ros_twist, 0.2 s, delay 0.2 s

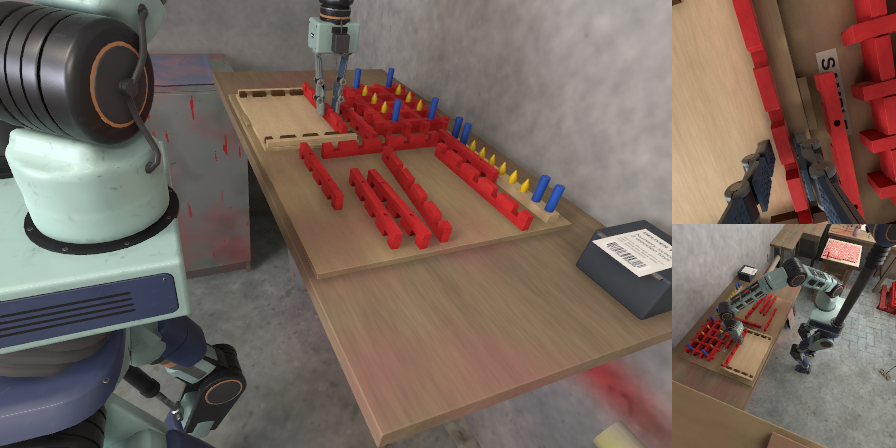R 465 443 917, 1 -1 -100, 100 0 1, 24. Base. Camera 101 -431 1273, 35 73 -59, 93 -37 10

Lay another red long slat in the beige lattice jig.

twist: {linear: {x: 0.014, y: -0.108, z: 0.096}, angular: {x: 0.02, y: 0.00, z: -0.04}}
gripper: {position: 0.024}
cmd_vel: {linear: {x: 0.000, y: 0.000}, angular: {z: 0.00}}
